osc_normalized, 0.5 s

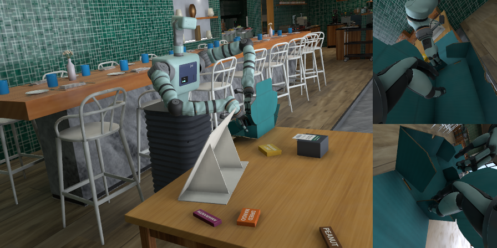R 547 -98 46, 32 2 -95, -6 100 0, 0, tips 11 35 104, 18 43 105, 3 44 104. L 490 25 111, 6 -8 -99, -48 87 -10, 30, tips 12 -18 104, 18 -61 105, 4 -61 105. Base. Camera 1486 -1826 642, -60 76 -26, 80 60 -10

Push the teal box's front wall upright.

[-0.002, 0.002, -0.001, 0.000, 0.012, 0.011, 1.00, -0.016, 0.000, 0.000, -0.002, 0.012, 0.012, 0.000, 0.000, 0.000, -0.579, -0.223, -0.032, -0.312, -0.178, 0.158, 0.26, 0.000, 0.000, 0.000, 0.000, 0.000, 0.000, 0.000, 0.000, 0.000, 0.000, 0.000, 0.000]
